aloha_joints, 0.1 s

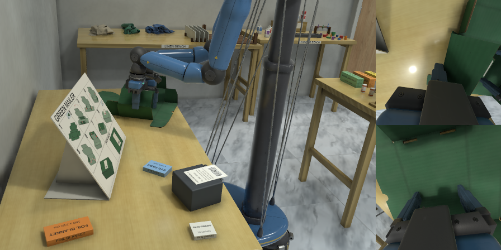R joints -19 11 76 13 -83 -72, 473 -25 18, 0 24 -97, 100 -1 0, 94. L joints -10 5 96 -1 -98 9, 467 150 76, 5 1 -100, -1 -100 -1, 0. Torso joints 750. Base. Camera 55 1596 671, 11 -91 -41, -99 -15 6
[-0.175, 0.083, 1.672, -0.014, -1.710, 0.164, 0.00, -0.330, 0.188, 1.335, 0.234, -1.446, -1.249, 1.00, 0.750, 0.000, 0.000, 0.000]

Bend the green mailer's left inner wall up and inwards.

[-0.242, 0.109, 1.633, -0.008, -1.698, 0.231, 0.00, -0.331, 0.192, 1.285, 0.246, -1.399, -1.261, 1.00, 0.748, 0.000, 0.000, 0.000]
